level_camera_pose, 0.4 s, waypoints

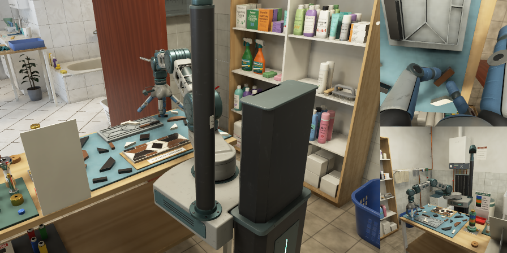R -163 628 1544, 0 100 0, 7 0 100, 21, tips 0 -20 157, 124 0 139, 0 20 157, -124 0 138. Base. Camera 1510, -1 42 91, 100 3 0
R459657636500600500507500600021t500500500i500500500m500500500r500500500 B500500500

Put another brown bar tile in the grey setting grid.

R459658636500600500507500600000t500507500m500493500r500500501
